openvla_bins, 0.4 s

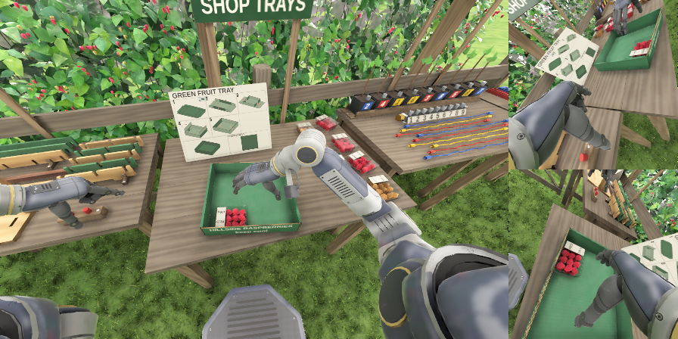R 8 80 542, -1 65 76, -98 -15 12, 96, tips 15 -21 118, 21 115 118, 4 116 120, -12 116 116, -29 113 96. L -419 105 461, 9 57 82, -63 67 -40, 72, tips 15 12 123, 15 -105 124, 6 -44 75, -10 -40 67, -22 -39 60. Base. Head -6 49. Camera 579, 0 -66 -75

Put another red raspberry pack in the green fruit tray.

195 102 154 128 162 168 255 128 127 127 128 128 128 128 128 128 128 128 128 129 128 127 128 128 128 128 128 128 192 128 128 128 128 128 128 128 128 128 128 128 128 128 128 128 128 128 128 128 128
